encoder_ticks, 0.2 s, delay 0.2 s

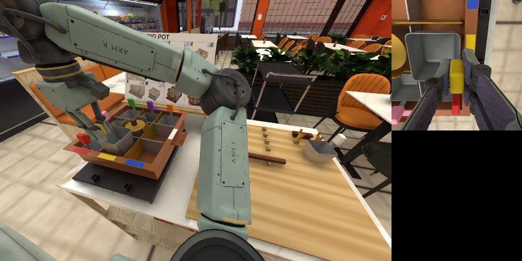R joints -8 117 -60 99 -56 112 -156, 391 370 1106, 0 0 -100, -99 -12 0, 13. Torso joints 605. Base. Camera 235 31 1343, 71 27 -65, 36 -93 0
1957,3378,1362,3171,1407,3320,272,13,605,0,0,2048

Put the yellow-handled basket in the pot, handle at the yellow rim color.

1972,3328,1329,3247,1370,3273,292,0,605,0,0,2048
